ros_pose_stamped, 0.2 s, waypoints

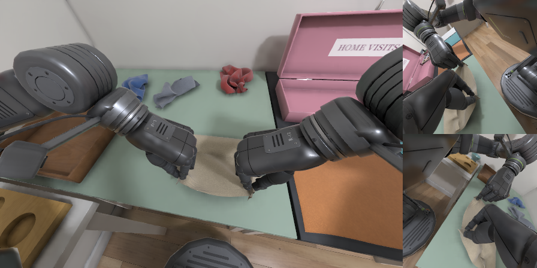R 354 -41 845, -9 0 -100, 0 100 0, 0, tips 15 38 126, 17 51 126, 6 45 63, -10 43 56, -22 42 51. L 352 102 846, -9 0 -100, 0 100 0, 0, tips 14 -39 125, 16 -52 126, 7 -45 63, -10 -43 56, -22 -42 51. Base. Head 12 32. Camera 260 19 1116, 59 17 -79, 19 -98 -7
right_pose: {position: {x: 0.3544, y: -0.0409, z: 0.8448}, orientation: {x: -0.001, y: -0.999, z: 0.002, w: 0.045}}
right_gripper: {position: 0.0000}
right_thumb: {thumb_x: 0.0148, thumb_y: 0.0382, thumb_z: 0.1256}
right_index: {index_x: 0.0167, index_y: 0.0512, index_z: 0.1255}
right_middle: {middle_x: 0.0065, middle_y: 0.0449, middle_z: 0.0627}
right_ring: {ring_x: -0.0102, ring_y: 0.0431, ring_z: 0.0559}
right_little: {little_x: -0.0219, little_y: 0.0419, little_z: 0.0511}
left_pose: {position: {x: 0.3524, y: 0.1015, z: 0.8460}, orientation: {x: 0.002, y: -0.999, z: 0.002, w: 0.046}}
left_gripper: {position: 0.0000}
left_thumb: {thumb_x: 0.0138, thumb_y: -0.0395, thumb_z: 0.1251}
left_index: {index_x: 0.0165, index_y: -0.0521, index_z: 0.1258}
left_middle: {middle_x: 0.0065, middle_y: -0.0448, middle_z: 0.0625}
left_ring: {ring_x: -0.0099, ring_y: -0.0433, ring_z: 0.0557}
left_little: {little_x: -0.0218, little_y: -0.0419, little_z: 0.0509}
base: {forward: 0.0000, left: 0.0000, turn_left: 0.000}
head: {pan: 0.202, tilt: 0.550}

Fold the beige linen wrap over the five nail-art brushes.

right_pose: {position: {x: 0.4035, y: -0.0434, z: 0.8700}, orientation: {x: -0.001, y: -0.997, z: -0.001, w: 0.077}}
right_gripper: {position: 0.0007}
right_thumb: {thumb_x: 0.0170, thumb_y: 0.0650, thumb_z: 0.1146}
right_index: {index_x: 0.0211, index_y: 0.0276, index_z: 0.1147}
right_middle: {middle_x: 0.0065, middle_y: 0.0447, middle_z: 0.0633}
right_ring: {ring_x: -0.0103, ring_y: 0.0434, ring_z: 0.0555}
right_little: {little_x: -0.0213, little_y: 0.0412, little_z: 0.0514}
left_pose: {position: {x: 0.4018, y: 0.1038, z: 0.8715}, orientation: {x: 0.002, y: -0.997, z: 0.003, w: 0.077}}
left_gripper: {position: 0.0003}
left_thumb: {thumb_x: 0.0177, thumb_y: -0.0639, thumb_z: 0.1154}
left_index: {index_x: 0.0215, index_y: -0.0283, index_z: 0.1155}
left_middle: {middle_x: 0.0065, middle_y: -0.0448, middle_z: 0.0624}
left_ring: {ring_x: -0.0101, ring_y: -0.0420, ring_z: 0.0562}
left_little: {little_x: -0.0210, little_y: -0.0407, little_z: 0.0519}
base: {forward: 0.0001, left: 0.0001, turn_left: 0.000}
head: {pan: 0.198, tilt: 0.547}
